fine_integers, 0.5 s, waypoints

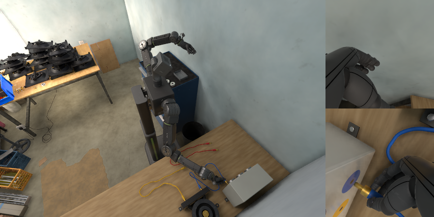R 280 -673 52, 95 -23 -22, -26 -19 -94, 10, tips 14 25 105, 20 48 106, 4 48 105, -9 36 47, -18 36 43. L 443 226 560, 20 -82 -54, -83 -43 35, 81, tips 13 10 103, 18 -89 104, 3 -89 105, -11 -90 102, -24 -88 86. Base. Camera -153 -851 1296, 16 62 -77, 94 -34 -8
28048,-67335,5243,-14609,14378,-14098,991,1357,2544,10501,2002,4827,10584,393,4764,10545,-871,3587,4657,-1850,3563,4262,44321,22595,55962,20239,-9756,7830,8060,1265,1029,10332,1775,-8898,10427,333,-8947,10526,-1057,-9014,10208,-2363,-8787,8575,0,0,0

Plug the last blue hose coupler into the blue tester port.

28370,-68612,5148,-14616,14371,-14103,0,1616,4795,9685,1714,3417,10004,442,3910,10095,-881,3607,4630,-1816,3563,4261,44322,22597,55962,20235,-9760,7839,8060,1265,1029,10332,1776,-8898,10428,333,-8947,10526,-1057,-9014,10208,-2363,-8787,8575,3,-2,1
